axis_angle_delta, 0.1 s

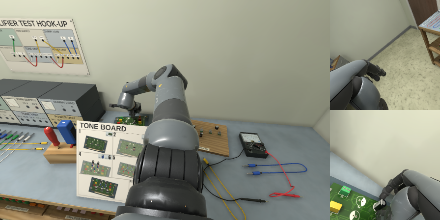R 345 -797 39, 1 -9 -100, -5 -100 9, 10, tips 16 28 124, 25 65 125, 6 44 74, -13 40 66. L 556 242 384, 0 0 -100, -100 0 0, 96, tips 17 13 122, 29 -106 123, 6 -107 125, -18 -107 121. Base. Head -83 35. Camera 61 -87 608, 10 -81 -58, -99 -12 0

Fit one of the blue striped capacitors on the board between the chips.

right position: 0.0 0.0 0.6; gripper: 0.9; thumb: 0.0 0.0 0.0; index: 0.0 -0.1 0.0; middle: 0.0 0.0 0.0; ring: 0.0 0.0 0.0
left position: 0.0 0.0 0.0
base: 0.0 0.0 0.0
head: 0.1 0.0
